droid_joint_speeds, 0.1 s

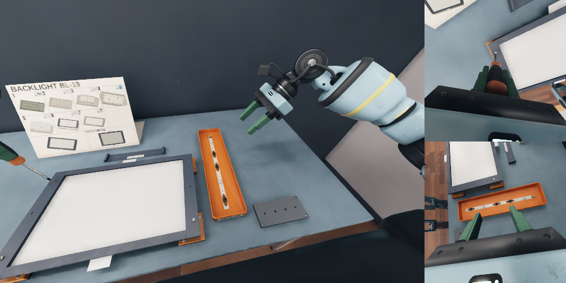R joints 105 53 -67 96 -65 78 133, 521 -190 214, 1 65 -76, 100 0 1, 62. L joints 138 64 -107 80 100 -96 -22, 522 487 205, 1 -1 -100, -60 -80 0, 29. Torso joints 430. Base. Head -10 45. Camera 181 -14 493, 70 -13 -70, -18 -98 0

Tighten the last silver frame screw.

[0.00, 0.00, 0.00, 0.00, 0.00, 0.00, 0.00, 0.44, -0.05, -0.03, 0.07, 0.01, -0.06, -0.07, 2.22, 1.00, 0.000, 0.000, 0.000, 0.00, 0.00, 0.00]
